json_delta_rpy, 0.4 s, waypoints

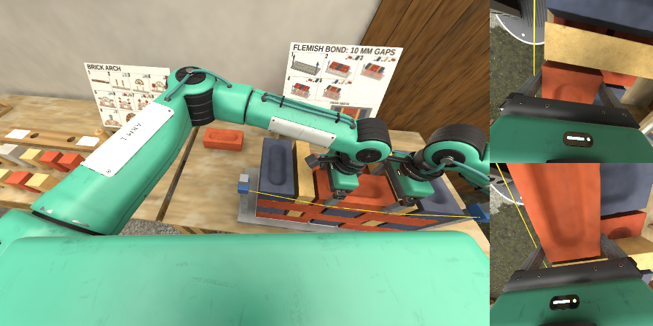R 322 -412 279, -1 0 -100, 99 -14 -1, 105. L 345 -254 276, 0 0 -100, 99 -14 0, 105. Base. Head -1 56. Camera 125 -5 736, 56 -1 -83, -1 -100 0

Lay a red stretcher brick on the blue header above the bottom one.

{"right": {"position": {"x": 35.1, "y": 26.4, "z": 55.9}, "rotation": {"roll": -0.4, "pitch": -0.3, "yaw": 0.2}, "grip": 1.00}, "left": {"position": {"x": 35.0, "y": 26.2, "z": 55.6}, "rotation": {"roll": 0.0, "pitch": -0.2, "yaw": 0.1}, "grip": 1.00}, "base": {"forward": 0.1, "left": 0.0, "turn_left": 0.0}}
